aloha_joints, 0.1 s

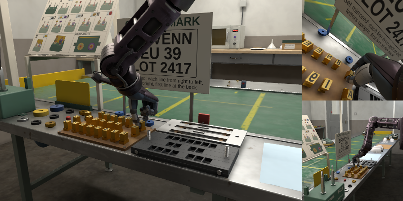R joints 98 15 -135 111 -139 66 -51, 479 -39 23, 0 0 -100, 98 -18 0, 4, tips 13 27 105, 13 51 105, 5 37 60, -8 34 53, -17 33 48. Torso joints 619. Base. Camera -54 -371 242, 84 48 -24, 49 -87 -1
[1.707, 0.268, -2.356, 1.938, -2.420, 1.144, -0.890, 0.05, 0.013, 0.027, 0.105, 0.013, 0.051, 0.105, 0.005, 0.037, 0.060, -0.008, 0.034, 0.053, -0.017, 0.033, 0.048, 0.619, 0.000, 0.000, 0.000]

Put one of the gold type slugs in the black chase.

[1.710, 0.269, -2.354, 1.940, -2.417, 1.143, -0.892, 0.00, 0.014, 0.037, 0.103, 0.014, 0.043, 0.104, 0.005, 0.037, 0.057, -0.008, 0.034, 0.052, -0.018, 0.033, 0.047, 0.619, 0.000, 0.000, 0.000]
